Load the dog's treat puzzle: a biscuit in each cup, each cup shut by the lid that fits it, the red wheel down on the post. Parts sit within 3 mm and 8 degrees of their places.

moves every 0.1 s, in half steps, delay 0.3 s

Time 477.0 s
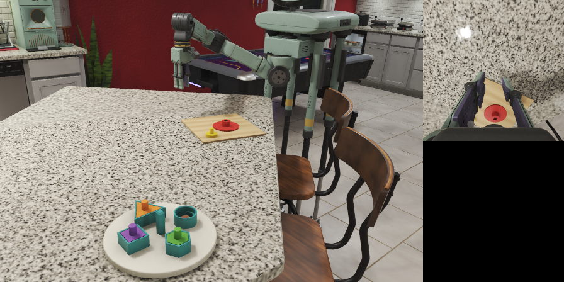C522 R477589628500600500565500576034e509555710

R545514407498506501500
R545514407498506501500
R547514406500506500500
R546514409500506500500
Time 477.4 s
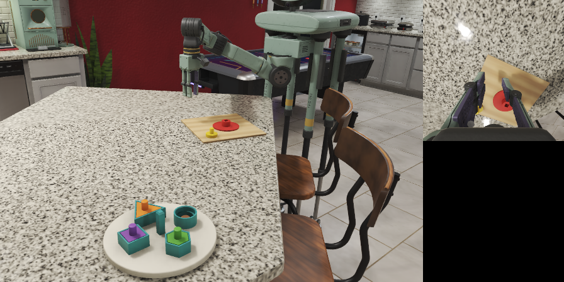C522 R487592608500600500569500573034e510556694

R545516407498506501500
R543520408498506501500
R542530415498504501500
R536540428499504503500
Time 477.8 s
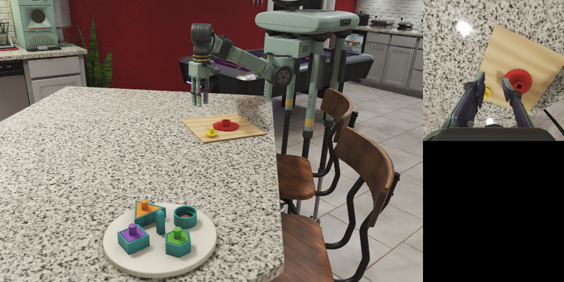C522 R499595585500600501573499569034e517558670

R521540455
R508538477
R502522493
hold
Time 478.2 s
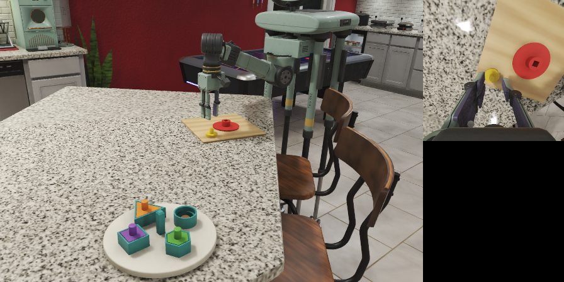C522 R506602571500600501575499567034e523562657

hold
hold
R501508502
R501520502499500498500
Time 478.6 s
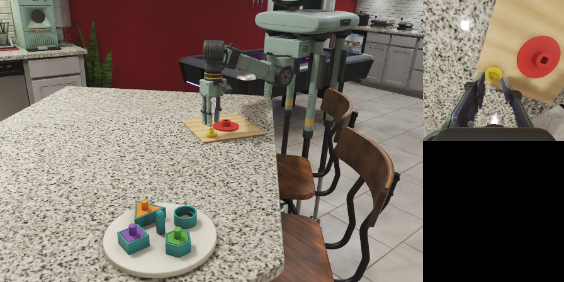C522 R507606569500600500575500567034e524564656

R501530502
R500532500
R500528500
R498522501
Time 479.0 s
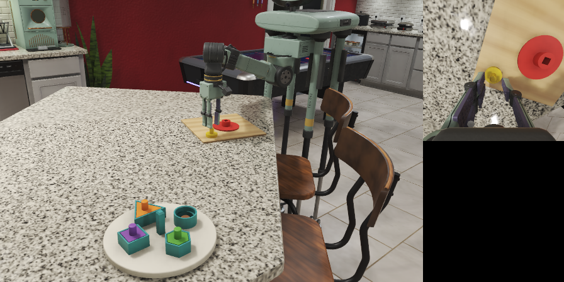C522 R507609569500600500575500567034e522566657

hold
R500502500
R500500500500500500474
R500500500
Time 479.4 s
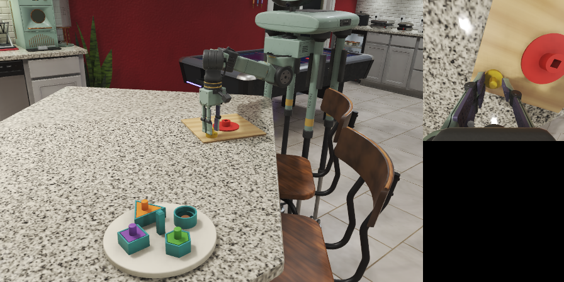C522 R507614569500600500575500567034e521568657

hold
hold
hold
hold
